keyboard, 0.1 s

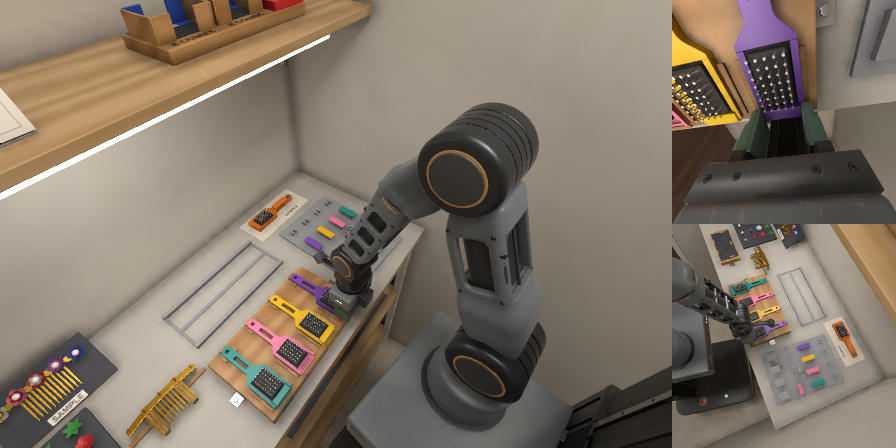R 35 705 393, -2 100 -1, 57 2 82, 42. Base. Camera 759, 0 73 68, 100 -1 0

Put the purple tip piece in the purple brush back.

> s1 x9
